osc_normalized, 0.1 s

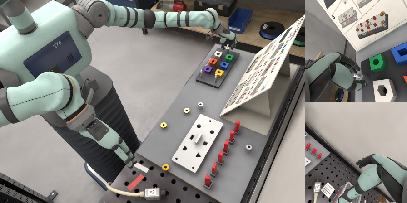R 525 -110 367, 0 0 -100, 100 0 0, 81, tips 13 -10 103, 18 89 104, 3 89 105. L 400 673 62, -3 6 -100, -81 -58 -1, 26, tips 13 -20 105, 18 -58 105, 3 -59 105. Base. Camera 823 -190 866, -51 38 -78, 75 64 -18

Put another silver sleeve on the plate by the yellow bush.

[0.000, 0.000, 0.000, 0.000, 0.000, 0.000, -1.00, 0.000, 0.000, 0.000, 0.000, 0.000, 0.000, 0.000, 0.000, 0.000, 0.004, -0.028, 0.083, 0.000, 0.000, 0.000, 0.35, 0.000, 0.000, 0.000, 0.000, 0.000, 0.000, 0.000, 0.000, 0.000, 0.000, 0.000, 0.000]
